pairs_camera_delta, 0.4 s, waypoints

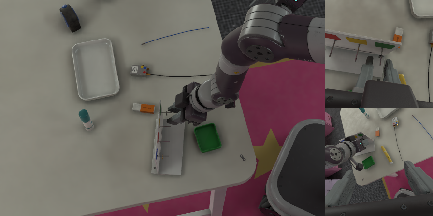R 232 -215 1299, -58 56 59, 2 -71 70, 94. L 30 19 1431, -51 30 80, 9 -91 40, 24. Camera 1400, -6 -41 -91

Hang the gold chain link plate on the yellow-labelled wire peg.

R: position x=+1 y=+0 z=+0 rotation rx=+0.0 ry=-0.1 rz=+0.0 | L: position x=+23 y=+24 z=-17 rotation rx=+0.0 ry=-0.1 rz=+0.1
